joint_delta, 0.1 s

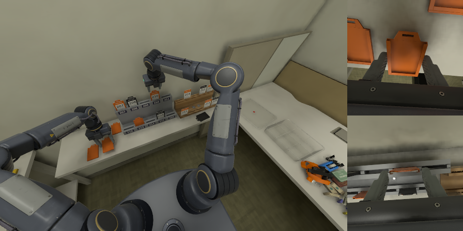R joints 7 40 39 72 -54 69 35, 619 -142 235, 36 0 -93, 2 -100 0, 57. L joints 27 53 43 85 129 -80 34, 482 221 40, -26 -1 -96, 3 -100 0, 60. Torso joints 497. Base. Camera 44 -28 685, 58 -24 -78, -39 -92 0

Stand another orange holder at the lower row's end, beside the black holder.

R524476508481522522455500 L479450525582477569583494
